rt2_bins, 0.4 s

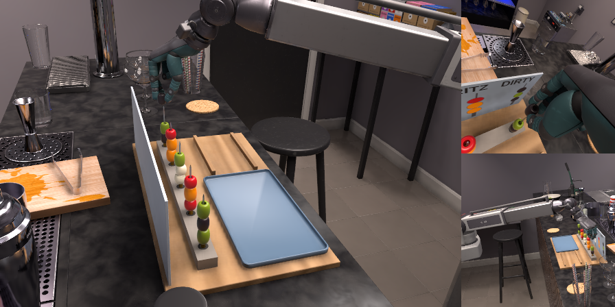R 730 -569 156, 13 6 -99, 41 -91 0, 9, tips 15 36 122, 24 62 123, 6 57 122, -8 30 66, -17 31 59. Base. Camera 1088 220 471, -50 -73 -47, -84 55 4

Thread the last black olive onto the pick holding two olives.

0 125 128 109 128 128 128 255 128 128 128 128 128 128 128 128 128 128 128 128 128 128 128 128 128 128
